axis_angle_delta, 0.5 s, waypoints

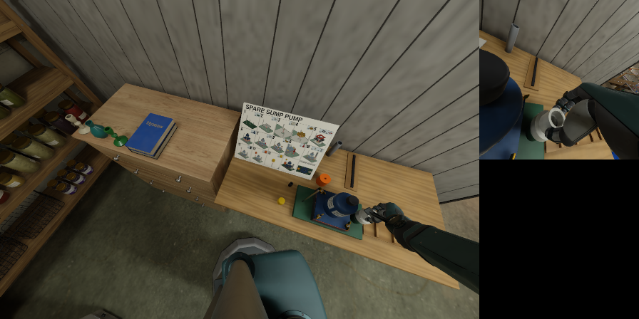R 478 276 978, -2 2 -100, 87 49 0, 32, tips 15 22 124, 24 69 125, 6 69 125. Base. Head 83 62. Camera -52 237 1635, 6 47 -88, 99 -12 0

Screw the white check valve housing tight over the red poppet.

position: 0.0 0.0 -1.1; gripper: 1.7; thumb: 0.2 2.6 -0.8; index: -0.2 -1.3 -0.3; middle: 0.0 -1.2 -0.5
